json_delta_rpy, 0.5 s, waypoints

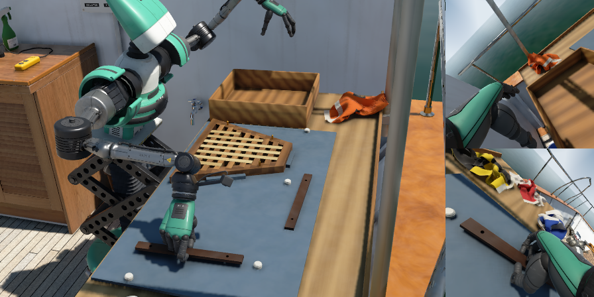R 495 -625 870, 0 0 -100, 7 -100 0, 10, tips 18 29 106, 18 64 108, 7 44 65, -10 41 58, -22 41 53. L 462 473 1101, 0 0 -100, -100 0 0, 96, tips 15 12 123, 21 -106 124, 4 -106 125, -12 -107 122, -28 -104 102. Base. Camera 923 -1483 1677, -31 82 -48, 95 32 -6

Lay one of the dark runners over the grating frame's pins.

{"right": {"position": {"x": -1.2, "y": 28.0, "z": 42.2}, "rotation": {"roll": 0.0, "pitch": -0.1, "yaw": 1.7}, "grip": 0.00, "thumb": {"thumb_x": -0.4, "thumb_y": 1.9, "thumb_z": -1.5}, "index": {"index_x": 0.7, "index_y": -4.5, "index_z": -1.7}, "middle": {"middle_x": 0.0, "middle_y": 0.4, "middle_z": -0.2}, "ring": {"ring_x": -0.1, "ring_y": 0.0, "ring_z": 0.0}, "little": {"little_x": 0.6, "little_y": -0.6, "little_z": 0.4}}, "left": {"position": {"x": 0.0, "y": 0.2, "z": -0.1}}}
